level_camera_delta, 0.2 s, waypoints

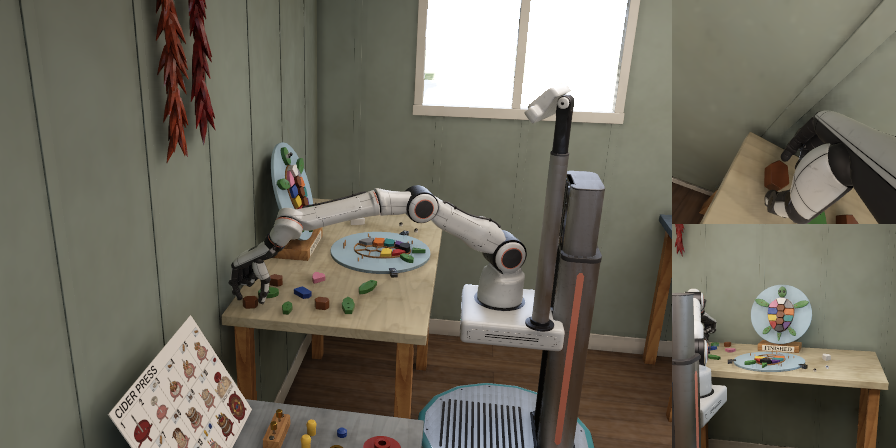R -269 997 2014, 0 100 0, -95 0 33, 34, tips 22 28 177, 22 105 178, 9 62 105, -14 57 94, -30 56 84. Base. Camera 1032, 0 35 94, 100 -1 0

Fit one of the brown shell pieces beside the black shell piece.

R501499500500499500488t500510500i500491500m500500500r500501499l501500500 B500500500
